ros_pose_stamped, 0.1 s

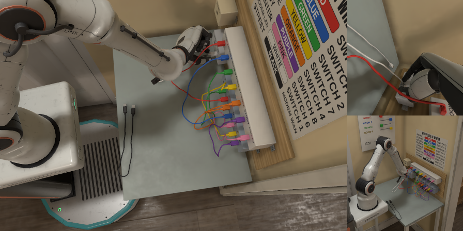R 694 211 117, 73 -7 -68, 10 100 0, 7, tips 22 46 177, 22 88 178, 9 62 105, -14 57 92, -31 56 81. Camera 450 -270 920, 7 32 -95, 97 -24 -1
pose: {position: {x: 0.6941, y: 0.2114, z: 0.1166}, orientation: {x: 0.045, y: 0.916, z: -0.018, w: 0.398}}
gripper: {position: 0.0070}
thumb: {thumb_x: 0.0216, thumb_y: 0.0462, thumb_z: 0.1770}
index: {index_x: 0.0221, index_y: 0.0876, index_z: 0.1782}
middle: {middle_x: 0.0092, middle_y: 0.0615, middle_z: 0.1049}
ring: {ring_x: -0.0139, ring_y: 0.0574, ring_z: 0.0919}
little: {little_x: -0.0307, little_y: 0.0560, little_z: 0.0807}

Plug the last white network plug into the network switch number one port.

pose: {position: {x: 0.6939, y: 0.2112, z: 0.1163}, orientation: {x: 0.044, y: 0.916, z: -0.018, w: 0.398}}
gripper: {position: 0.0053}
thumb: {thumb_x: 0.0215, thumb_y: 0.0468, thumb_z: 0.1768}
index: {index_x: 0.0217, index_y: 0.0859, index_z: 0.1783}
middle: {middle_x: 0.0092, middle_y: 0.0618, middle_z: 0.1054}
ring: {ring_x: -0.0139, ring_y: 0.0576, ring_z: 0.0931}
little: {little_x: -0.0297, little_y: 0.0560, little_z: 0.0839}
